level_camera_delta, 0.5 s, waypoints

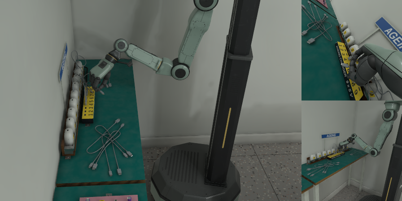R -242 1029 1609, -22 97 -2, -62 -16 -77, 0, tips 22 46 129, 27 63 132, 8 54 76, -14 52 67. Base. Camera 1114, 2 56 83, 100 -4 0

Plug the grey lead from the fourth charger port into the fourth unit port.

R435451518524477552500t502509495i500490494m500500500r500500500 B500500500
